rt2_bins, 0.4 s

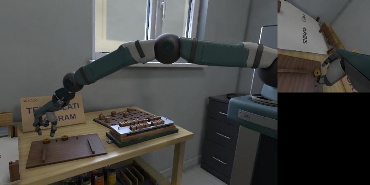R 634 -532 50, 0 0 -100, 72 -69 0, 21, tips 15 22 124, 15 72 126, 6 44 74. Base. Camera 724 212 365, -56 -80 -20, -82 56 5

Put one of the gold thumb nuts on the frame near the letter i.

0 128 128 111 128 128 128 221 128 133 127 128 124 127 129 128 128 128 128 128
